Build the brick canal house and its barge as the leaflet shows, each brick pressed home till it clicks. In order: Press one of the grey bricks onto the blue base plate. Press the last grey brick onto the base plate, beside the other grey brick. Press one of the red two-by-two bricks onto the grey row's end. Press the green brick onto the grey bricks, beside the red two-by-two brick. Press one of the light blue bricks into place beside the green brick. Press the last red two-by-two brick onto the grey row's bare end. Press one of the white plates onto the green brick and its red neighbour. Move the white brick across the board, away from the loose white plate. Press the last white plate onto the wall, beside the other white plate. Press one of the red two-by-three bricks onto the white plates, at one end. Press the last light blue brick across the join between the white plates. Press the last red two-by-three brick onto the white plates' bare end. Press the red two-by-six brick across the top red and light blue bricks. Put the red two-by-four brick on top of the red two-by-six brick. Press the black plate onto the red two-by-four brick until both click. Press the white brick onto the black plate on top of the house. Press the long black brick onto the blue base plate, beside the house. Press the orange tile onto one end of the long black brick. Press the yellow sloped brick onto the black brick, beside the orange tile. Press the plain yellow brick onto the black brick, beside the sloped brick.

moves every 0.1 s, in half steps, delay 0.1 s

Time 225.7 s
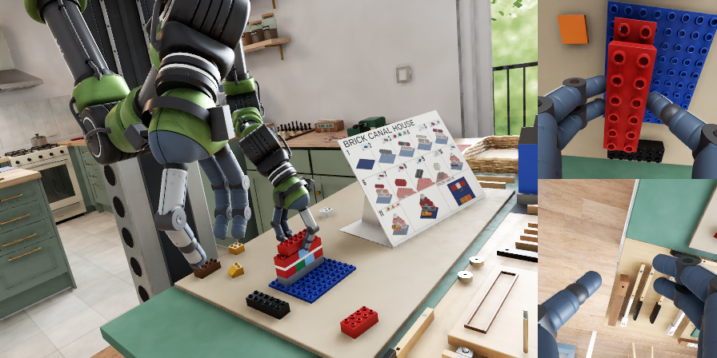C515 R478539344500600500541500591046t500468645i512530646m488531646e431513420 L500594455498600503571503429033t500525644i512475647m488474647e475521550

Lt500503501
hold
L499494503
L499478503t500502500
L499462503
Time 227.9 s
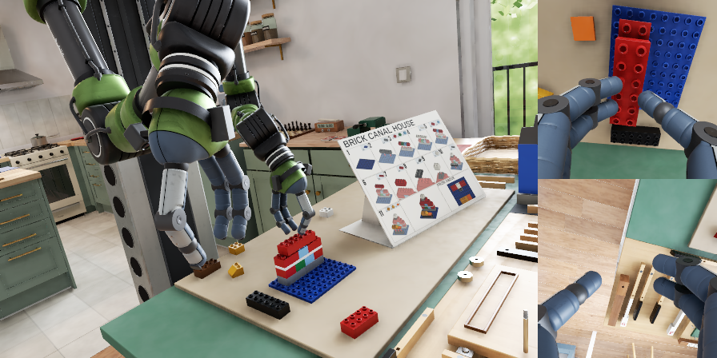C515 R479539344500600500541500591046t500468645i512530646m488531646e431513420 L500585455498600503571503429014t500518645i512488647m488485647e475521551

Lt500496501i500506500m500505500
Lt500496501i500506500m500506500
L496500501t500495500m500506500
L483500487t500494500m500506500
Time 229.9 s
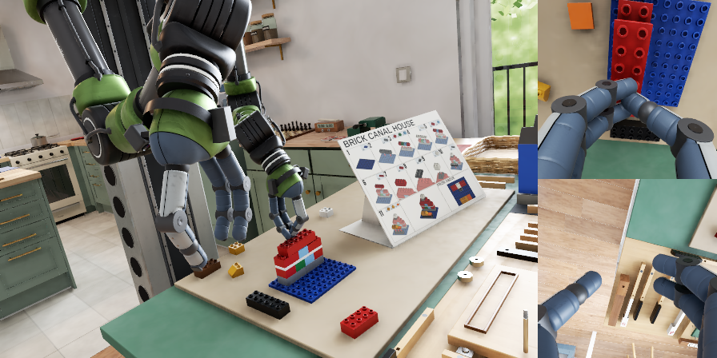C515 R479539344500600500541500591046t500468645i512530646m488531646e431513420 L499586454498600503571504429000t500503643i512499646m488498646e476522549

L529514534t500497499i500503498m500504499
L508524510t500496498i500504498m500505498
L501532502
L500534500t500496498i500504498
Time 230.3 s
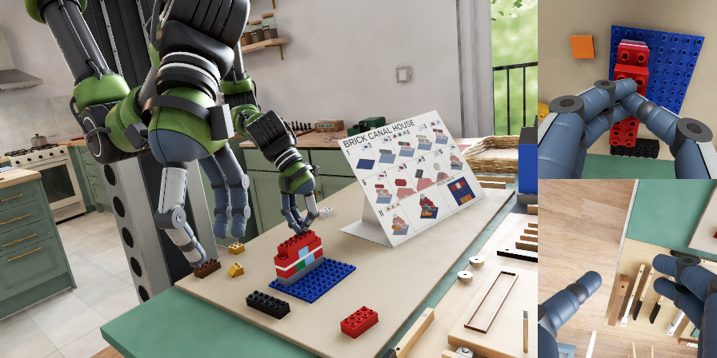C515 R478539344500600500541500591046t500468645i512530646m488531646e431513420 L504588460498600503571503429000t500502643i512500645m488499646e473520554

L497540503t500501501i500504500m500502499
Li500504500
hold
L497518503i500503500
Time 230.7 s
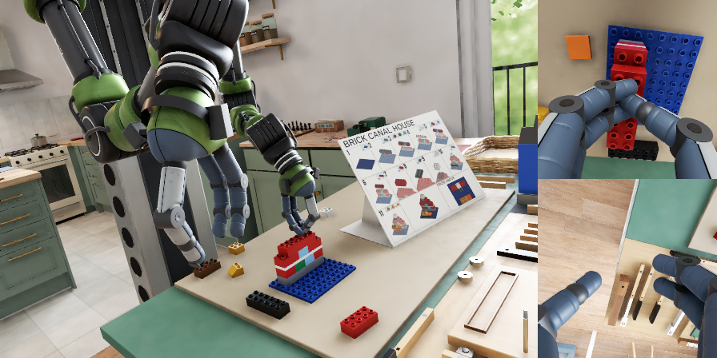C515 R478538345500600499541500591046t500468645i512530646m488531646e431513420 L504589460499600502571502429000t500501641i512500645m488500645e473520553

L497502503
L499486503
L499474503
L498474501i500501499
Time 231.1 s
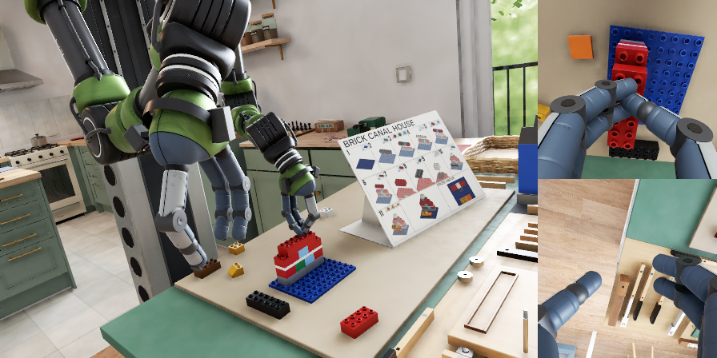C515 R479539344500600500541500591046t500468645i512530646m488531646e431513420 L504588460498600503571504429000t500503643i512499646m488499646e473521554

Lm500502499
Lt500499500
L499498503t500498499i500503498m500503498
Lt500497499m500504498
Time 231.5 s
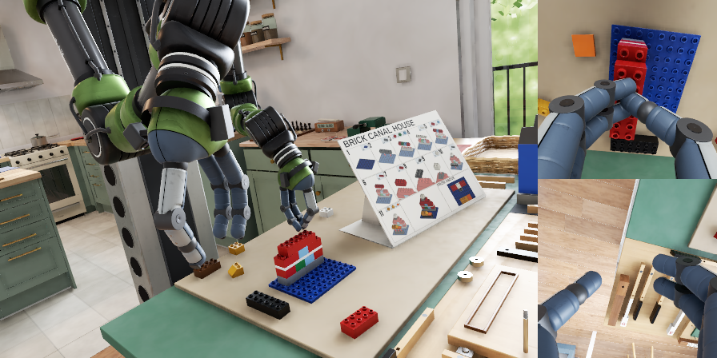C515 R478539344500600500541500591046t500468645i512530646m488531646e431513420 L504585460498600503571503429000t500503643i512499646m488498646e473520554

Li500504498m500505498
Lt500498499i500503498m500504498
L498502501t500503501i500499500m500499500
L498508501t500504501
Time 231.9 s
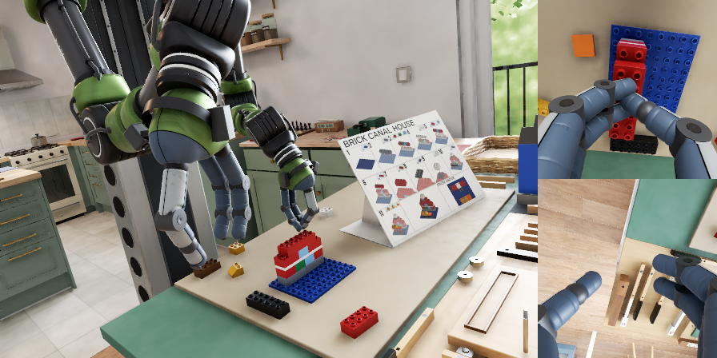C515 R479539344500600500541500591046t500468645i512530646m488531646e431513420 L504585460498600503571504429000t500502643i512499646m488498646e473520554

L498514501i500499500
L499520503i500499500
L499524503
L499532503t500503501m500499500
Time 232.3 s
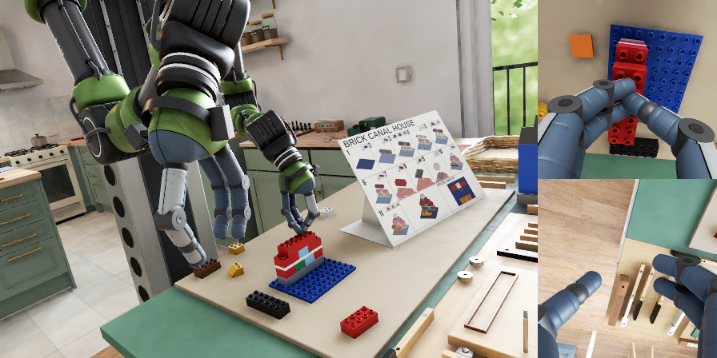C515 R478539344500600500541500591046t500468645i512530646m488531646e431513420 L504588460498600503571504429000t500503643i512498645m488498646e473520554

L499536503i500498500
L498548505t500497499i500505498m500505498
L498552505t500501502i500505500m500502500
L498552505t500503503i500503501m500501501
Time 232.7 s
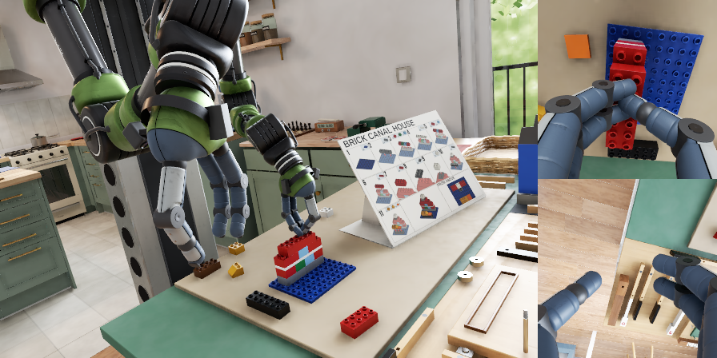C515 R478538345500600499541500591046t500468645i512530646m488531646e431513420 L504589459498600502571502429000t500501640i512499643m488499644e473520553

L499540504t500502502i500503501m500501501
L505502496500500500500t500501502i500504501m500502501
Lt500500501i500505500
Lt500500502i500504500
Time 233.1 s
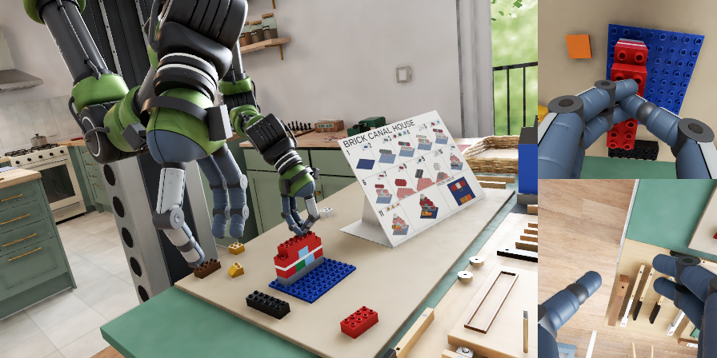C515 R478539344500600500541500591046t500468645i512530646m488531646e431513420 L504589459498600502571503429000t500501641i512499645m488499645e473521553

Lt500502502i500505499m500503499
Lt500501501
Lt500500501i500504498m500504498
L500506500t500499500m500505498
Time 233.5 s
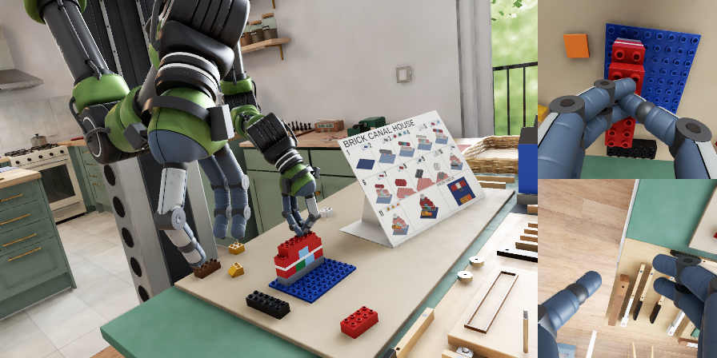C515 R478539344500600500541500591046t500468645i512530646m488531646e431513420 L505588459499600502571502429000t500501642i512499646m488498646e473521553

L498504501t500503501i500504499m500502499
L499502503t500503501i500502499
L497500503t500502501m500503499
L497498503t500503501i500503499m500502499
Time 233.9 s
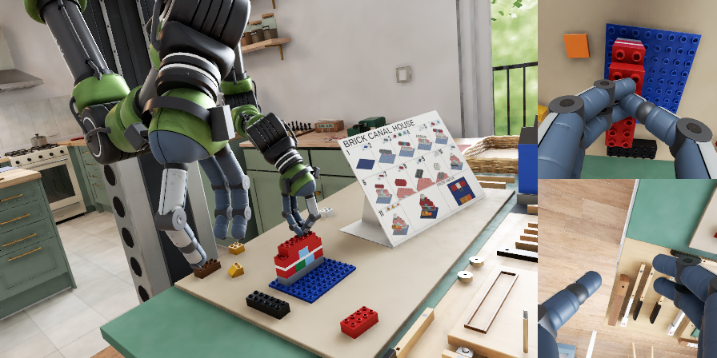C515 R479539344500600500541500591046t500468645i512530646m488531646e431513420 L505588459499600502571502429000t500501642i512498646m488498646e473521553

hold
L499498503t500508502i500497500m500495500
Lt500520503i500485501m500484501
Lt500523503i500471501m500479501
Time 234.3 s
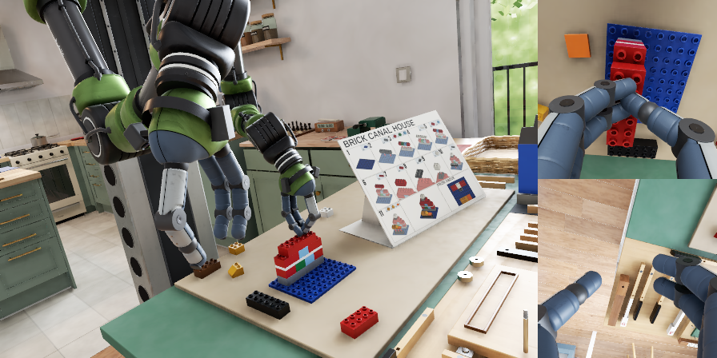C515 R479539344500600500541500591046t500468645i512530646m488531646e431513420 L504588459499600502571502429000t500504642i512498646m488497645e473520554

Lt500526502i500475501m500474501
Lt500516501i500476501m500477501
Lt500508500i500480500m500479500
Li500484500m500484500
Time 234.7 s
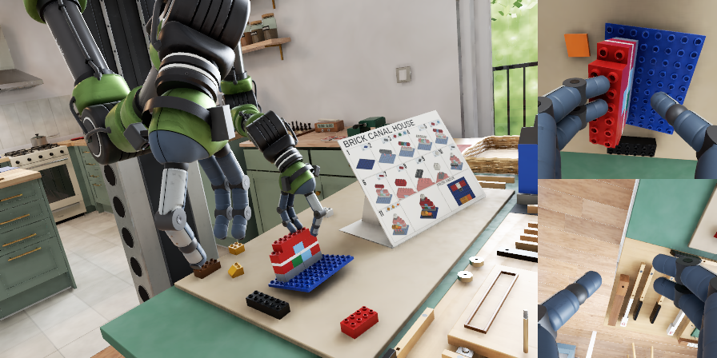C515 R479539344500600500541500591046t500468645i512530646m488531646e431513420 L505587459499600501571502429041t500531645i512473646m488473646e473520554

L499504503i500489500m500488500
L500486494m500493501
L505468479500502500500i500497501m500497501
L514468444500504500500i500502501m500500501
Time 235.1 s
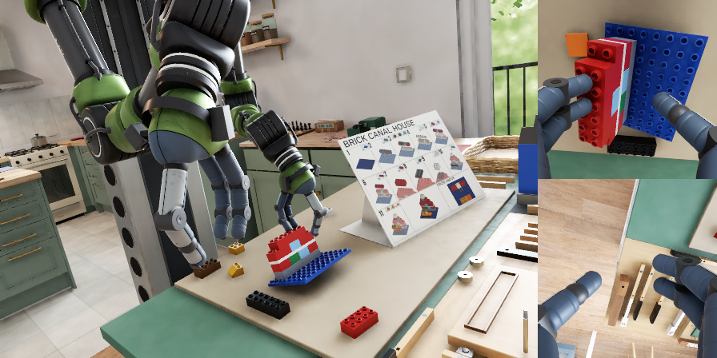C515 R478539344500600500541500591046t500468645i512530646m488531646e431513420 L505586458498600502571502429054t500532645i512461646m488460646e473521554

L524484411500506500500i500507501m500507501
L532502387497508499500i500508500m500509500
L534512378497510499500i500506500m500508500
L535514377497510499500
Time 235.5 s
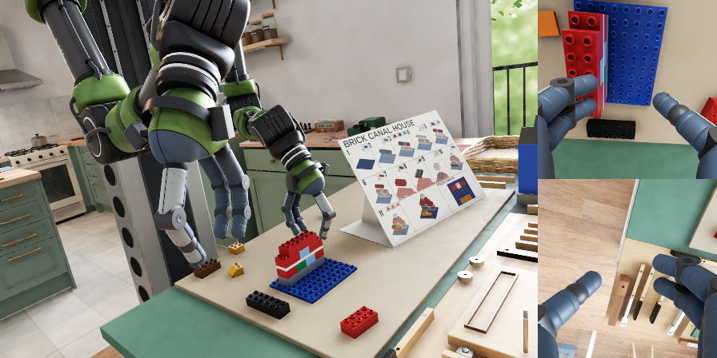C515 R479539344500600500541500591046t500468645i512530646m488531646e431513420 L509584443499600502568502427048t500532645i512467646m488466647e476523541

L534514378497510499500
L534514380497508499500
L534514380497508499500
L533518382497508499500
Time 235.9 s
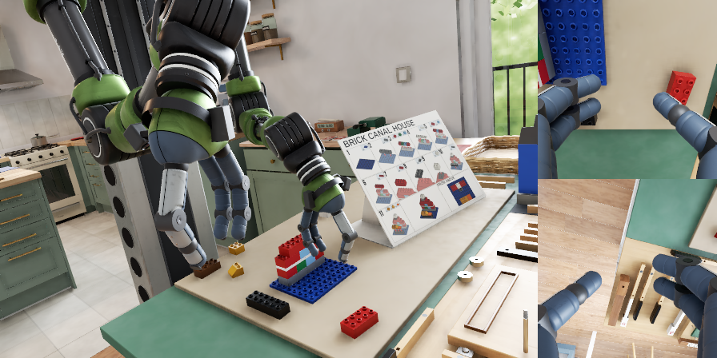C515 R478539344500600500541500591046t500468645i512530646m488531646e431513420 L515587421499600501563501423046t500532645i512469646m488469646e481523520

L531524389497508499500
L523534420497506499500
L513542453
L503534484
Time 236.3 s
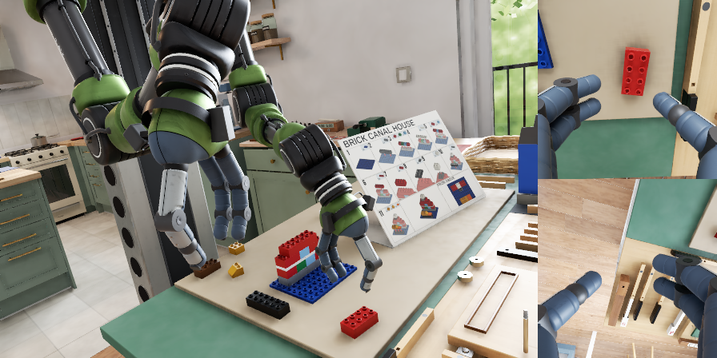C515 R478539344500600500541500591046t500468645i512530646m488531646e431513420 L521592403499600501560501420046t500532645i512469646m488469646e487517499

hold
R499498504
hold
hold
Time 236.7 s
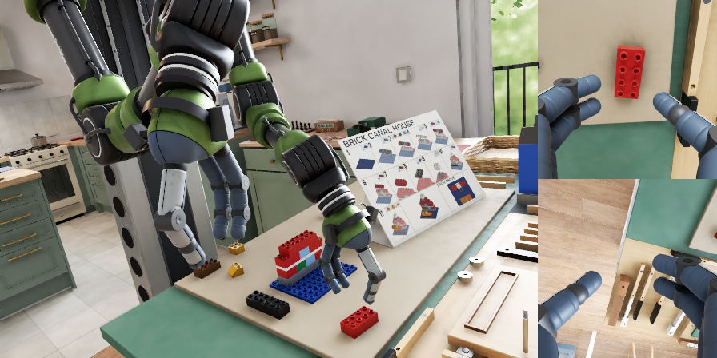C515 R478539344500600500541500591046t500468645i512530646m488531646e431513420 L521595402500600500560500420046t500532645i512469646m488469646e488516496

hold
hold
L501498504
hold
